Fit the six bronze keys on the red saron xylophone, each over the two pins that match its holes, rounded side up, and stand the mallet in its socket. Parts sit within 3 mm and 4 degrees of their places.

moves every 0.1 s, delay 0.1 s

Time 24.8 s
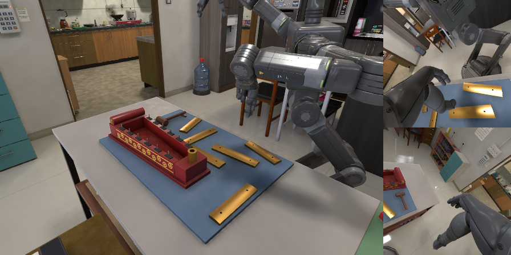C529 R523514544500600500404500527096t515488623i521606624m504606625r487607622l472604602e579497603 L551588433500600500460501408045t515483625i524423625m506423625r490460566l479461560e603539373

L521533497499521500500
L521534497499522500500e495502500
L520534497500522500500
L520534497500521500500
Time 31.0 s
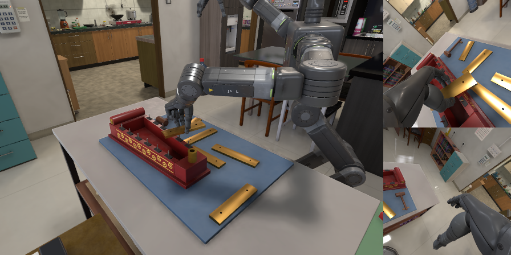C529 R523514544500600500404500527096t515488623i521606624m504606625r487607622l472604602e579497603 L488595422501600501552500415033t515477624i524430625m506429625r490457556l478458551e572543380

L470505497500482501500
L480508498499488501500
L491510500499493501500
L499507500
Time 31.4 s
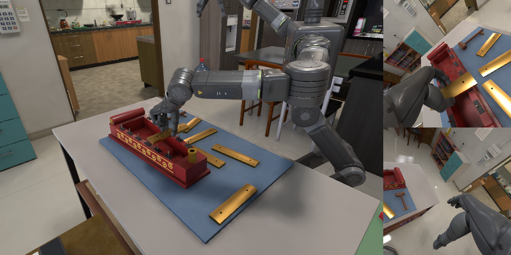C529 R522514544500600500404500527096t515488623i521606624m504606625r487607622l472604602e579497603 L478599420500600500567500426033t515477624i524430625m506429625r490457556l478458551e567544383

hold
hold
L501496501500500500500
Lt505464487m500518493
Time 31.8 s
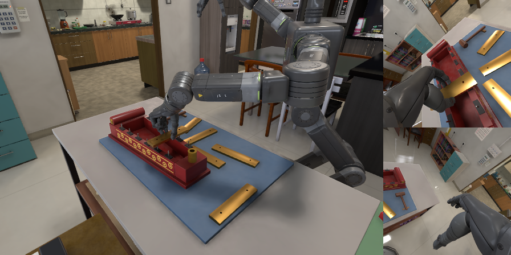C529 R523514544500600500404500527096t515488623i521606624m504606625r487607622l472604602e579497603 L478601420500600500568500426033t515477624i524430625m506429625r490457556l478458551e567544383

hold
L501498501
L501501502499499501500
L501503502
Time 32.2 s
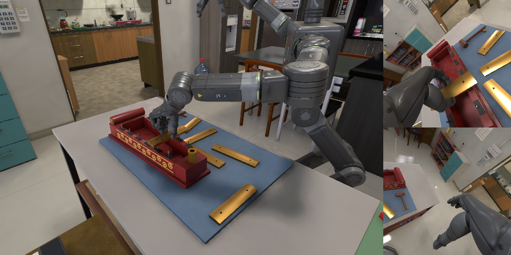C529 R523514544500600500404500527096t515488623i521606624m504606625r487607622l472604602e579497603 L478601420500600500568500427033t516478625i524430625m507430625r490457556l478458551e567544383

L501504501
L501505500
L502507501
L502508501
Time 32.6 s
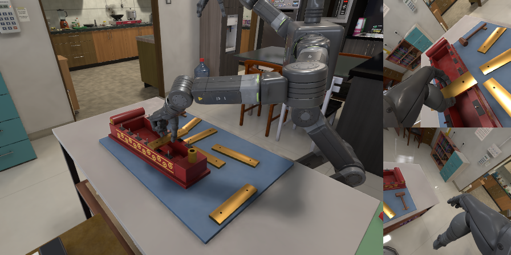C529 R523514544500600500404500527096t515488623i521606624m504606625r487607622l472604602e579497603 L478605420500600500568500427033t516478625i524430625m507430625r490457556l478458551e567545383

L501508501
L501506501
L502502501
L502498501500500500500
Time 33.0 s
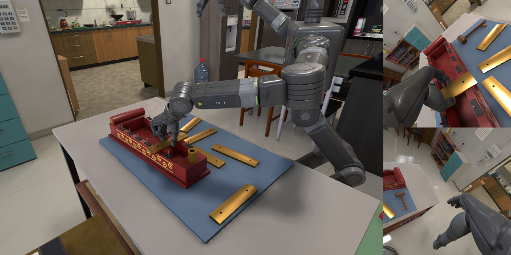C529 R523514544500600500404500527096t515488623i521606624m504606625r487607622l472604602e579497603 L478608421500600500568500427033t516478625i524430625m507430625r490457556l478458551e567545383

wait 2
L501500501t501481495i498509498m499509497
Lt500499500i500500501m500501500
Lt500501500i500499500m500499500
Lt500501500i500498500m500498500
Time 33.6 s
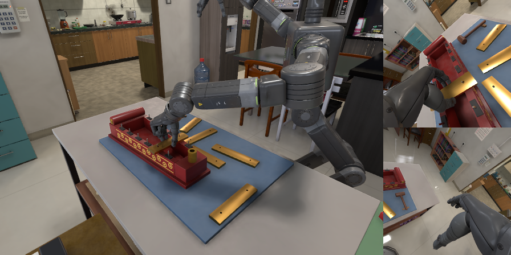C529 R523514544500600500404500527096t515488623i521606624m504606625r487607622l472604602e579497603 L478608421500600500568500427036t516480625i524429626m507429625r490457556l478458551e566545383

Lt500501500m500498500
L501498500t500502500i500497500m500497500
L502489500500501500500t500508499i500492500m500492500r500500503l500502502
L502479501500503500500t500509500i500491500m500491500r500501504l501503503
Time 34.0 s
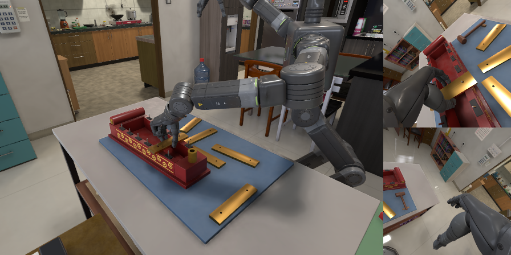C529 R523514544500600500404500527096t515488623i521606624m504606625r487607622l472604602e579497603 L478607420500600500568500427045t516483625i524424626m507424625r490457557l478459552e566545383

L504474502500509500500t499505500i500495500m499495500r500502507l501502505
L507476502500516500500m499498500
L512480502500520500500r500499503
L516483502500520500500t500499500r500500502l500500502
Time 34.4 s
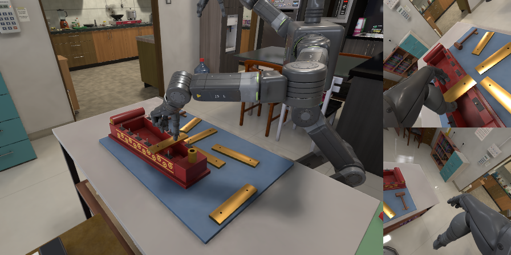C529 R523514544500600500404500527096t515488623i521606624m504606625r487607622l472604602e579497603 L480599421500600500557500417055t515489625i524419626m506419625r490459563l479461556e566544383

L520488503500520500500r500500502
L523491503500520500500l500500502
L524495504500520500500r500501501
L524497504500520499500r500501501
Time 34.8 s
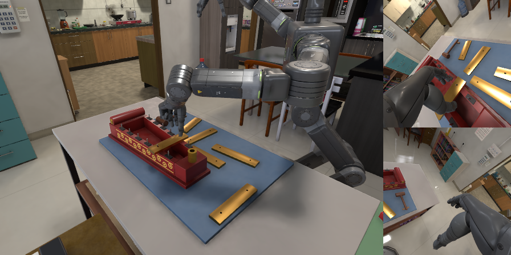C529 R523514544500600500404500527096t515488623i521606624m504606625r487607622l472604602e579497603 L489595422499600500529500404055t515488625i524419626m506418625r490459565l478461559e568544382

L524499504500520499500l501500501
L523500504500520499500
L523502503500519500500
L523505503500520500500
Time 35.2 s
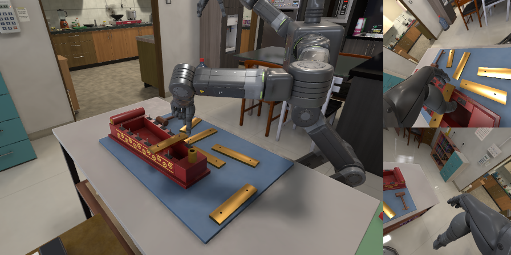C529 R523514544500600500404500527096t515488623i521606624m504606625r487607622l472604602e579497603 L497595423500600500505500400055t515488625i524419626m506418625r490460566l479461559e569544382

L522508503500520500500
L519510504500520499500e498498500
L517514504500520499500
L515516503500520500500
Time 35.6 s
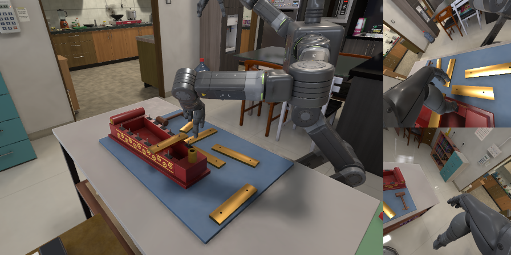C529 R523514544500600500404500527096t515488623i521606624m504606625r487607622l472604602e579497603 L505599424500600500477500403055t515488625i524419626m506418625r490460566l479461560e569544382

L513519502500520500500
L510520501500520500500
L508520502500519499500
L507520502500519500500
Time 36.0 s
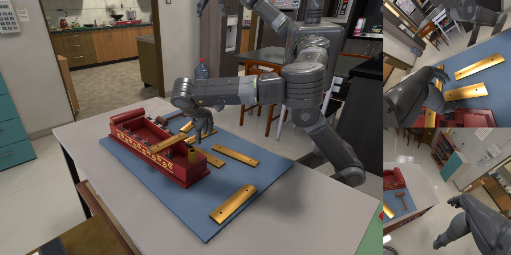C529 R523514544500600500404500527096t515488623i521606624m504606625r487607622l472604602e579497603 L509607424500600500451500413055t515488625i524419626m506418625r490460566l479461560e566545383

L507520502499519500500
L506519501499517500500
L504516501500511500500
L503513500500506500500
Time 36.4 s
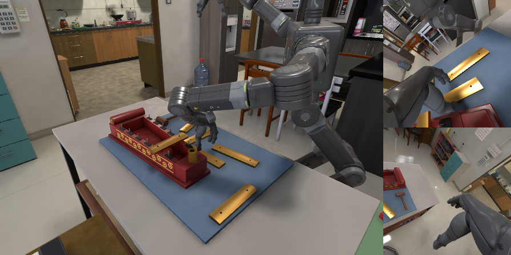C529 R523514544500600500404500527096t515488623i521606624m504606625r487607622l472604602e579497603 L511616425500600500431500428055t515488625i524419626m506418625r490460566l479461560e561548387

L502507501
hold
hold
hold
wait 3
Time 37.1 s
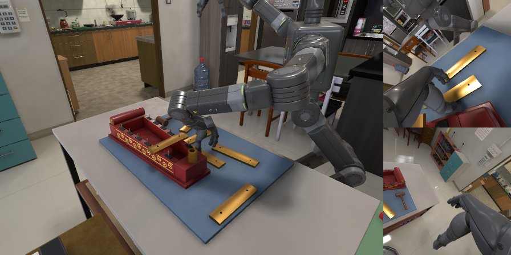C529 R523514544500600500404500527096t515488623i521606624m504606625r487607622l472604602e579497603 L512618425500600500429500429055t515488625i524419626m506418625r490460566l479461560e560549387

L502498500
hold
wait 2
L501507501t500497500i499503500m500503500
L501514502t500496500i499502500m500502500
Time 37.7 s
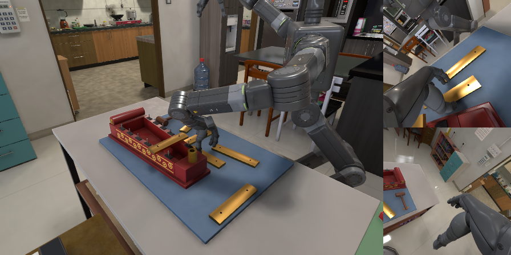C529 R523514544500600500404500527096t515488623i521606624m504606625r487607622l472604602e579497603 L512618425500600500429500429054t515488625i524419626m506418625r490460566l479461560e560549387

L501517502t501484498i499508499m500508499r500500498l500499498
L500515501t500498500i500502500m500501500r500499500l500499500
L501512500m500501500r500500501l500500501
L501508501m500498500r500500501
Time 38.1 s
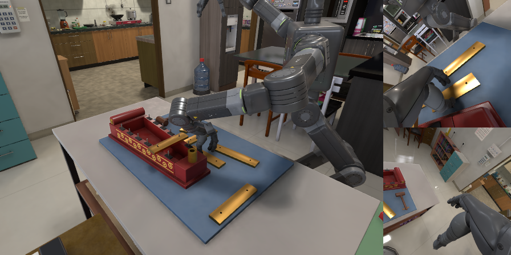C529 R523514544500600500404500527096t515488623i521606624m504606625r487607622l472604602e579497603 L512624425500600500429500429039t516478624i523425625m506424625r490460565l479460558e559550388

L501504501t500503500
Lt500501500
L501500500
Li500499500
hold
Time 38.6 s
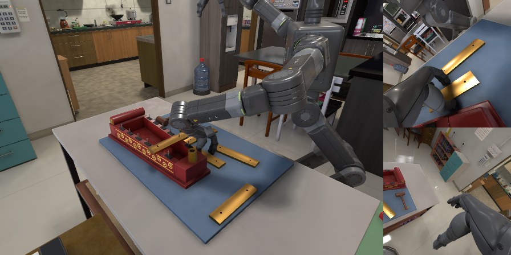C529 R523514544500600500404500527096t515488623i521606624m504606625r487607622l472604602e579497603 L512627425500600500429500429046t515483624i523423625m506422625r490460566l479461560e559551388

Lt500494500i500506500m500505500
L501499500t500489500i500512500m500511500
Lt500488500m500511500
Lt500492498i500502499m500501499l500500499
Lt502475493i499508497m500506497r500500497l500500498
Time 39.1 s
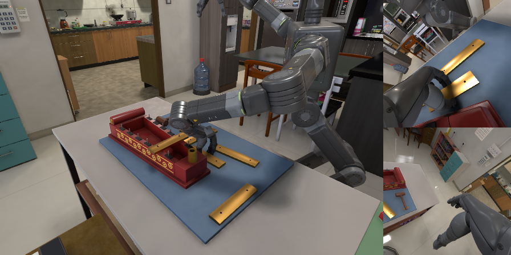C529 R523514544500600500404500527096t515488623i521606624m504606625r487607622l472604602e579497603 L512626425500600500429500429036t515480625i524430626m506430626r490460566l479461560e559551388

Lt504460484i498516494m499514493l501500497
Lt505458483i498519494m499517493r500500497
L502498502t505457482i497523493m499521492r500500497l501499497
L502492502r500500497
